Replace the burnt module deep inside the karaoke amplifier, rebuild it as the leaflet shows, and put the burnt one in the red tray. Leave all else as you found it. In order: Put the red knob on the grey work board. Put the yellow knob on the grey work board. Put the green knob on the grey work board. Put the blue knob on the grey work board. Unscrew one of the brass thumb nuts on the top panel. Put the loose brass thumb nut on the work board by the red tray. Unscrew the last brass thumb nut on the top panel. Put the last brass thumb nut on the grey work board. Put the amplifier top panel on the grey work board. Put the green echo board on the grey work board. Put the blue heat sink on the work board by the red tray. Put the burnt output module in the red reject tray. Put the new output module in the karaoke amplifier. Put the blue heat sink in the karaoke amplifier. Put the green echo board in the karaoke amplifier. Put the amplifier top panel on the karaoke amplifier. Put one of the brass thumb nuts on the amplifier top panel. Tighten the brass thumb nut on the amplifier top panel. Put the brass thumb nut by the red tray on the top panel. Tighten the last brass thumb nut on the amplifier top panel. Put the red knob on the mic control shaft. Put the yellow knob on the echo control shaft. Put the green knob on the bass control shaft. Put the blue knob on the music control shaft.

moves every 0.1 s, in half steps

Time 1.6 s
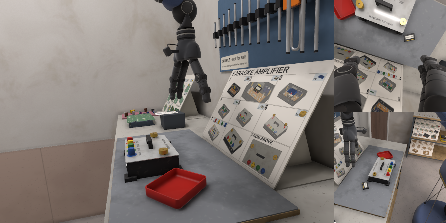C509 R520514421500600500455500589152t500408677i515590678m485590678e487410316

R488498498500496500500t500505500i500495500m500495500
R475498494500490500500t500512500i500488500m500488500
R460496487500480500500t500511500i500489500m500489500
R449496484500472500500t500510499i500490499m500490499
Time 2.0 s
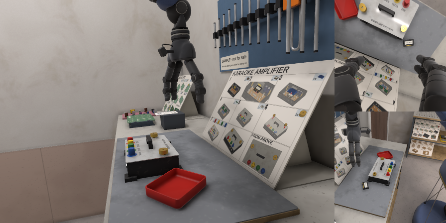C509 R515514419500600500447500585138t500419677i515579679m485579679e487409313

R445496483500468500500t500507499i500490499m500490499
R446498485500466500500t500506500i500489500m500489500e491486482
R448498486500466500500t500506500i500488500m500488500e488484484
R450496486500466500500t500507500i500488500m500488500
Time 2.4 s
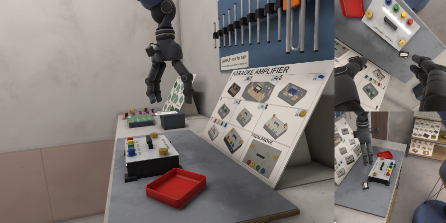C509 R502514415501600500425501566113t500428677i515564678m485564678e484405308

R454498487499466502500t500508500i500488500m500488500
R456498486499466502500t500508500i500488500m500488500
R454500486499466502500t500508500i500488500m500488500
R454500487500466500500t500509500i500488500m500488500e491488489
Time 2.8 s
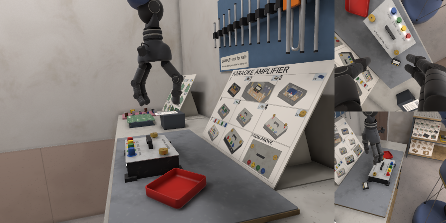C509 R493515412500600500410500544089t500438677i515550678m485550678e483402304

R456502488500466500500t500509500i500488500m500488500e490488491
R456502486500466500500t500510500i500488500m500488500e493492489
R454506486499464502500t500510500i500488500m500488500e495496488
R454508486499464502500t500511500i500488500m500488500
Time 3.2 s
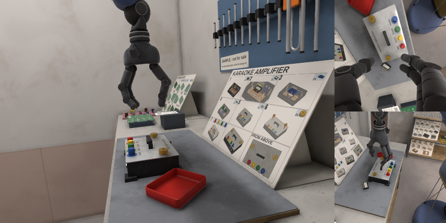C509 R483516408500600500402500518062t500450677i515535678m485535678e480399302

R454512487500466500500t500512500i500488500m500488500
R454516487500466500500t500512500i500488500m500488500
R454526487499466502500t500512500i500489500m500489500
R457536489499468502500t500512500i500495500m500495500e506506502
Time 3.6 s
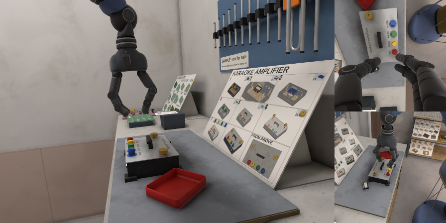C509 R474521405500600500400500491034t500465677i515521678m485521678e480399300

R471540493500474500500t500512500i500496500m500496500
R485536495500482500500t500512500
R492520498500490500500t500509497i500491497m500491497
R498504499t500503500i500499500m500499500
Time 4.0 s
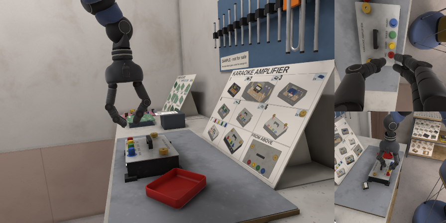C509 R471528404500600500402500479015t500479675i515516677m485516677e481401302

Rt500506498i500496499m500496499
Rt500515495i500491497m500491497
Rt500500501i500503501m500503501
R497498501
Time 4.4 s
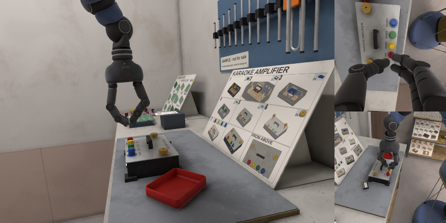C509 R471528404500600500402500480002t500488673i515512676m485512676e481401302

hold
hold
R496496501
R495496503
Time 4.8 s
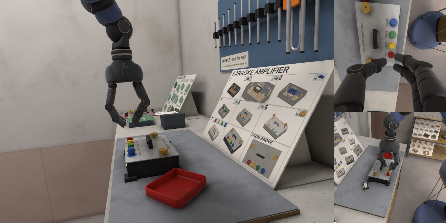C509 R471528404500600500402500480017t500480677i515519678m485519678e481401302

hold
hold
hold
R499504502
R499512502
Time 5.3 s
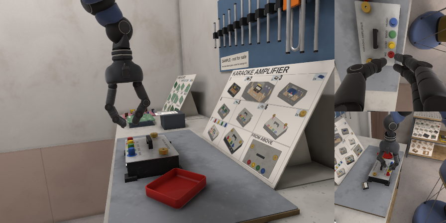C509 R471529405500600500402500480017t500480677i515519678m485519678e481401302

R499522502501500503500
R499528502
R500526500500500500500
R496518501
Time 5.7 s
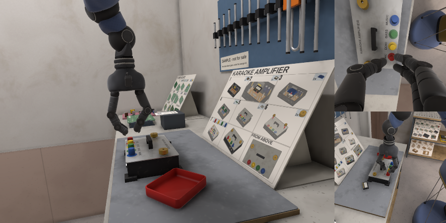C509 R471535405499600500402499480017t500480677i515519678m485519678e484405304

hold
hold
R498498499
hold
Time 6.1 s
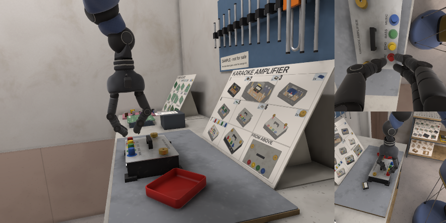C509 R471535405499600500402499480017t500480677i515519678m485519678e485405304

hold
hold
R497504501
R497510501e503504505
R498516499
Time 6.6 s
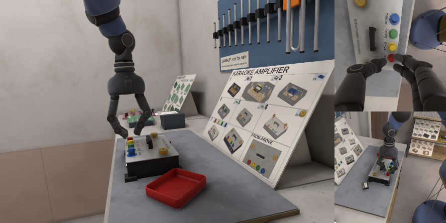C509 R471537405499600500402499480017t500480677i515519678m485519678e485405305

R498520499
R498520499
R498516499
R497508501
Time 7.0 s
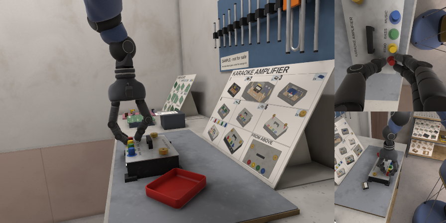C509 R471542405499600500402499480017t500480677i515519678m485519678e487408306

R497502501
R497500501
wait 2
R497496501
R497494501t500504500i500496500m500496500
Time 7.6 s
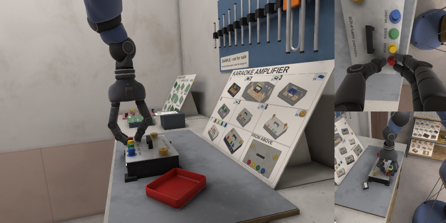C509 R471542405499600500402499480017t500480677i515519678m485519678e487408306

Rt500505500i500495500m500495500
Rt500505500i500495500m500495500
Rt500505500i500495500m500494500
Rt500505500i500495500m500500499
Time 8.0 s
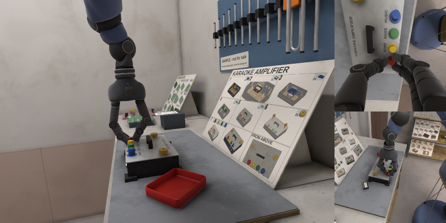C509 R471541405499600500402499480007t500485677i515514678m485515679e487408306

Rt500500499i500494500
Rt500499499i500494499
Rt500506498i500495498m500493499
Rt500511496i500494496m500490497
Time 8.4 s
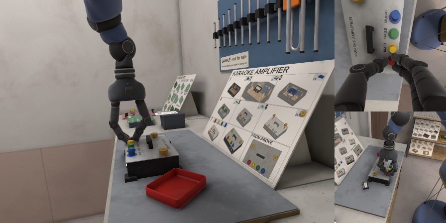C509 R471541405499600500402499480006t500485676i515511679m485515678e487408306

Rm500492498
Rt500511496i500493497m500492497
hold
Rm500491497
Ri500493497
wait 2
R497496501t500511495i500492497
R497494501m500490496
R497492501t500512495
R497490501t500513494i500491496m500489496
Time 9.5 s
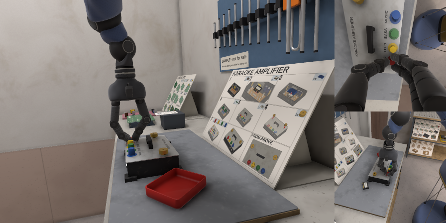C509 R471541405499600500402499480001t500488676i515509677m485513678e487408306

R497488501
R498490499t500513494
hold
R497498501
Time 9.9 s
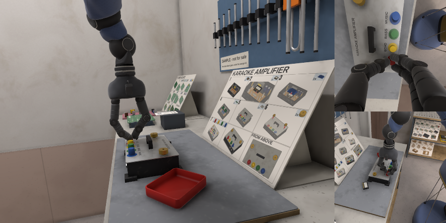C509 R471540405499600500402499480000t500488676i515508677m485513678e487407305

hold
hold
R497490501
R497484501t500511495i500495498m500490496
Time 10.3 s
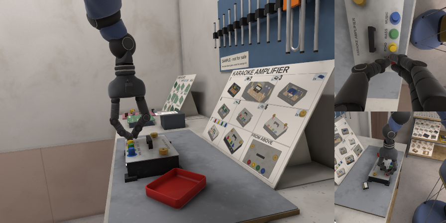C509 R471538405499600500402499480000t500490675i515505676m485513678e486407305

R497478503t500509496
R499476510t500508496e491488503
R503480530
R504490554t500508497
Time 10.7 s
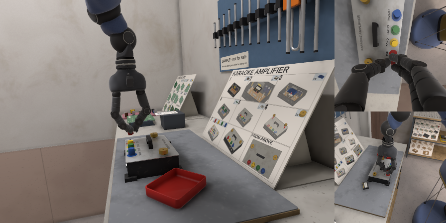C509 R472534409499600500402499480000t500490675i515505676m485513678e484404307

R508500574m500491497
R511504585i500498500e495512576
R511512592e492516584
R512522590e496526585
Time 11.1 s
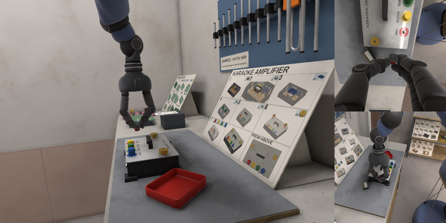C509 R475537428499600499402499480000t500490676i515505676m485514679e482407324

R511538579
R509550564
R506554542
R502548521
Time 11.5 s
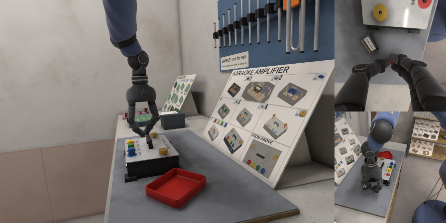C509 R477548441499600499402499480000t500490676i515505676m485514679e483415339

R499536508
R497526503
R496516501e505508506
R497510501
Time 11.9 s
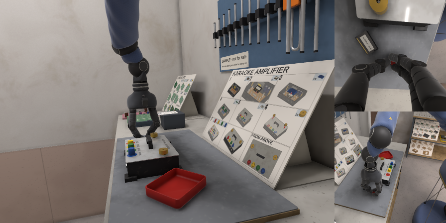C509 R477553441499600500402499480000t500490676i515505676m485513679e485418341

hold
hold
hold
R496504499t500504498i500502501m500494498
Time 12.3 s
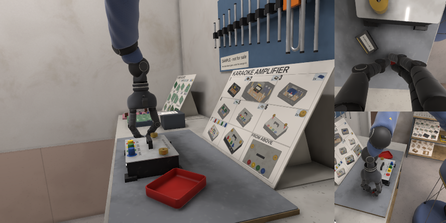C509 R477553442499600500402499480000t500490676i515504675m485513679e485418342

Rt500496500i500509502m500501499
Rt500491500i500514502m500505499
R498504499t500491500i500516503m500506499
Ri500518504m500506500
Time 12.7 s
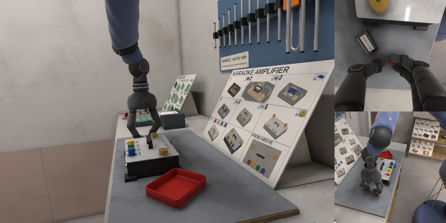C509 R477553441499600500402500480010t500481676i515509674m485518677e485418342

R496494499i500518505
R496482499i500518506m500503501
R497464497i500512504
R497446491m500499500
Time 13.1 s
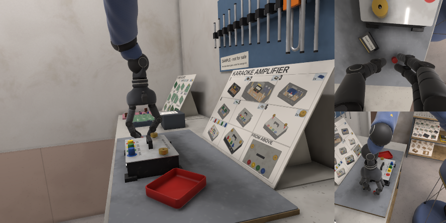C509 R477548441500600500402500480023t500479676i515527680m485522678e484416340

R494438471i500499500m500498500
R493438450i500493499m500498500e491462443
R493448429i500492498m500498500e496464427
R491462415e503472419
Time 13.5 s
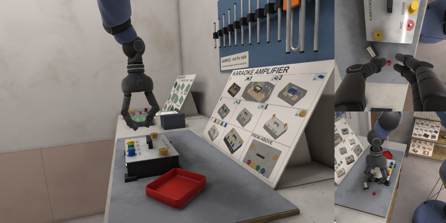C509 R476536428500600501402500480019t500479676i515521679m485520678e482408327

R489474408i500497499e506480414
R490482407e508488414
R491490409e507492418
R491494415
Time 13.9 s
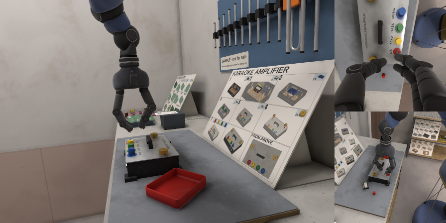C509 R475533410500600501402500480018t500479676i515520678m485519678e484404307

R491498430
R492502445
R492510464
R496512480
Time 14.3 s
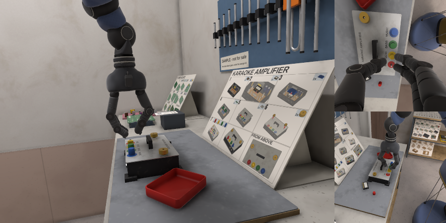C509 R473534397500600501402500480018t500479676i515520678m485519678e485404295

R496510492
R498506499
hold
hold
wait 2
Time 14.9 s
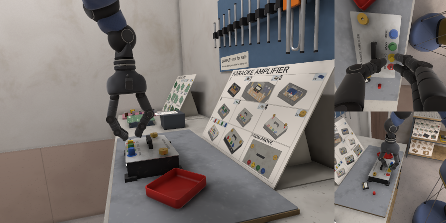C509 R473536396499600500402499480018t500479676i515520678m485519678e486405295

hold
R496504501
R496510501
R496516501e505506506
R497518501t500503501i500495500m500495500
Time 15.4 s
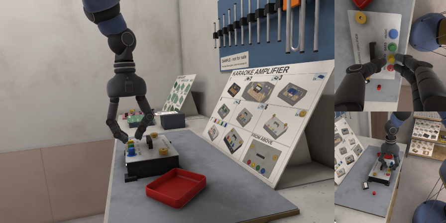C509 R473538396499600500402499480018t500479676i515520678m485519678e486406296

R497514501t500504501i500494500
R497510501t500504500i500494500m500494500
Rt500506500i500494500m500494500
R496500499t500506500i500494500m500494500
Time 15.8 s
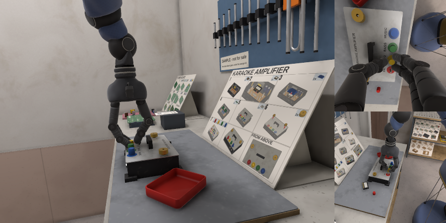C509 R473541396499600500402499480007t500484677i515514679m485513679e487407297

Rt500505500i500494500m500494500
Rt500503498i500497498m500497498
Rt500508496i500494497m500493497
Rt500513494i500490495m500490495
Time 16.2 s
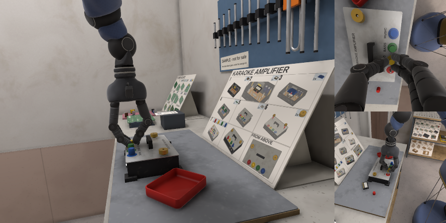C509 R473541396499600500402499480002t500486677i515511678m485511678e487407297

Rt500514494i500489495m500489495
Rm500488495
R497496501
R497494501
R497490501
R497488501
hold
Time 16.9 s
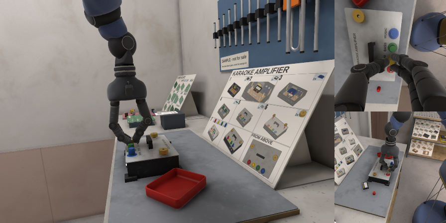C509 R473540396499600500402499480000t500487676i515509677m485511678e487407297

R497494501
hold
hold
hold
R498492499t500512495m500490496
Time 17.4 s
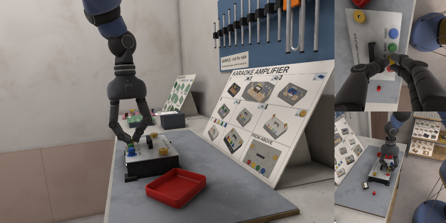C509 R473539396499600500402499480000t500487676i515509677m485511678e487407297

R497484501t500508496i500495498m500493497
R496476507t500507497
R493474517
R487482540m500494497
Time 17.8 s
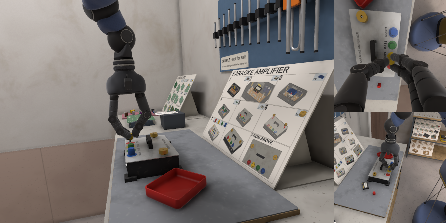C509 R473536397499600500402499480001t500486676i515509677m485511678e485405297

R483490562e491494560
R478498581m500494498e489498580
R474502595i500496498e492506592
R472512600e493516596
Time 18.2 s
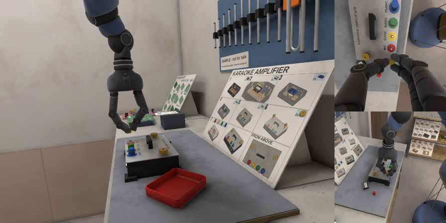C509 R469534412499600500402499480002t500486676i515509677m485511678e483404314

R473520598t500509497i500494498m500493497e493522596
R475530591t500509496m500492497e496528593
R477540581t500510496i500493498e500534586
R482550557e506538567
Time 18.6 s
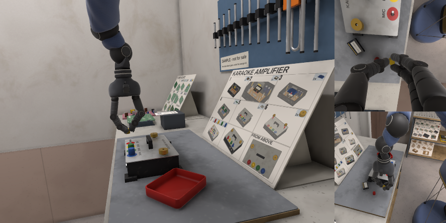C509 R463541435499600499402499480001t500487676i515510678m485511678e480409336

R487554534e511538545
R495542517
R496530505
R498518499t500508496i500494497m500493497
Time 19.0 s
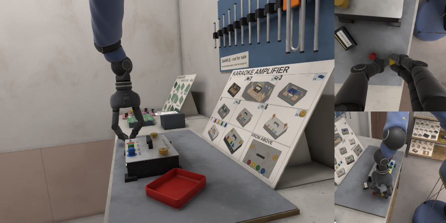C509 R462551440499600500402499480001t500487676i515510678m485511678e482415343

R498512499t500507497i500496498m500494498
hold
hold
Ri500495498
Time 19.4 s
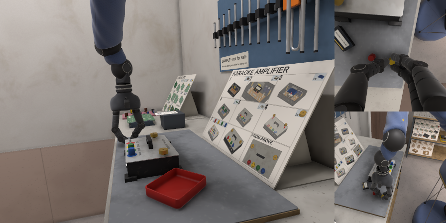C509 R462553440500600500402500480002t500487676i515510678m485511678e483417343

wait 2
R497500501
hold
R498500499
Rt500508497i500494498m500493497
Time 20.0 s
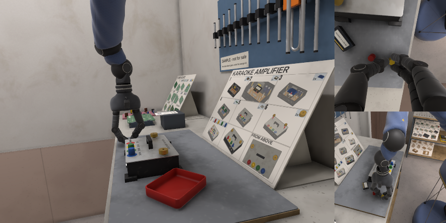C509 R462553440500600500402500480002t500487676i515510678m485511678e483417343

Rt500509497m500492497
Rt500510496i500493497
Rt500509496m500492497
R497502501t500505497i500497498m500496498
Rt500498499i500504500m500503499
Rt500493500i500509501m500507500
Rt500493501i500509501m500508500
Rt500494501i500509501m500507501
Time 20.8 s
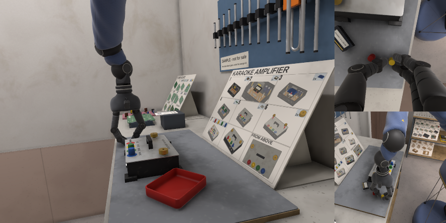C509 R462554440499600500402500480013t500481676i515516678m485517678e483417343

Rt500498500i500504500
Ri500501500m500501500
Ri500499500
Rm500499500
R498500499
hold
R497498501
R497488501
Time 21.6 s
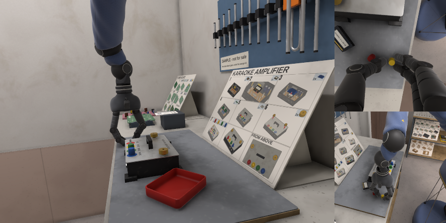C509 R462554440500600500402500480018t500479676i515519678m485519678e483417343

R498474499
R500454494
R500442485e489468469
R506436462e492462447
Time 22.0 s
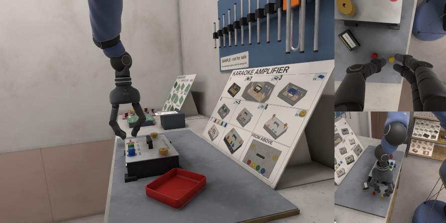C509 R463545438500600500402500480017t500479676i515519678m485519678e481412339

R512438437e499464424
R518450416e506472408
R522466404e512480403
R524478398e512486401
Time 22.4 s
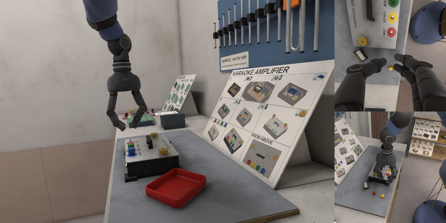C509 R467534420500600501402500480017t500479676i515519678m485519678e482405318

R524486398e512492401
R521492400e511498405
R521496406e508502408
R517500419e506504422
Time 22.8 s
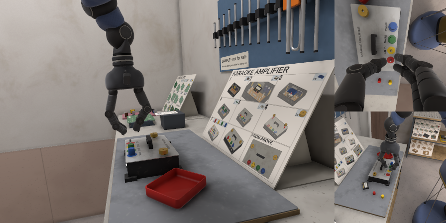C509 R472533398500600501402500480017t500479676i515519678m485519678e484403296

R512504435
R509506459
R505510477
R499510489
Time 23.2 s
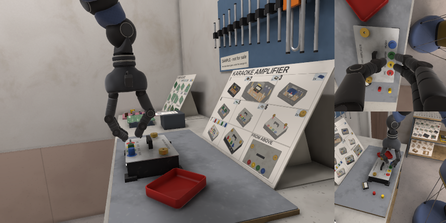C509 R475534388499600501402499480017t500479676i515519678m485519678e485405286

R497506497
R498502499
hold
R497498501
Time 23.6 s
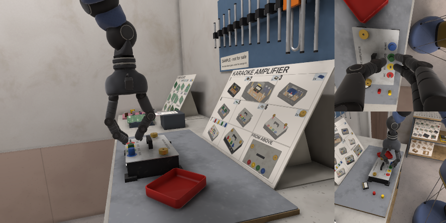C509 R475536387499600500402499480017t500479676i515519678m485519678e486406286

hold
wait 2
R497504501
R497510501501500498500
R497516501
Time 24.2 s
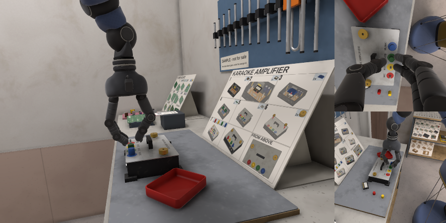C509 R475537387499600500402499480017t500479676i515519678m485519678e486406287

R497518501t500503500i500496500m500496500
R497516501t500504500i500495500m500495500
R497512501t500504500i500495500m500495500
Rt500504500i500495500m500495500e501500503
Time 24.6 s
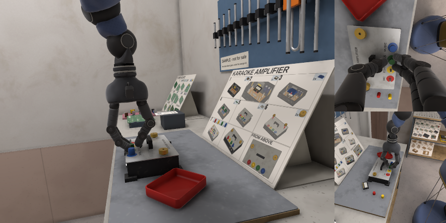C509 R475541387500600500402500480010t500483676i515515678m485515678e488408288

Rt500504500i500495500m500495500
Rt500504501i500494500m500494500
Rt500499500i500494499m500493499
Rt500502498i500497498m500496498
Rt500508496i500493496m500493496
